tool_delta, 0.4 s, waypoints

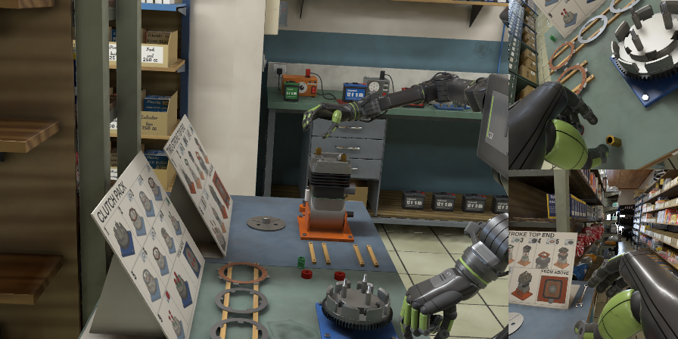R 216 396 1908, -48 62 -61, -85 -49 18, 47, tips 15 16 124, 21 78 126, 4 78 126, -13 78 122, -28 80 109. L 317 549 940, 1 100 0, 100 -1 -2, 17, tips 15 -25 124, 15 -69 126, 6 -43 74, -10 -40 66, -21 -39 59. Base. Camera 611, 1 27 96, 100 -5 0

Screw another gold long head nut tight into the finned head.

R500500500500500500501t500500500i500500500m500500500r500500500l500500500 L502502504500500487499t501499500i500501500m500500500r500500500l500500499 B500500500
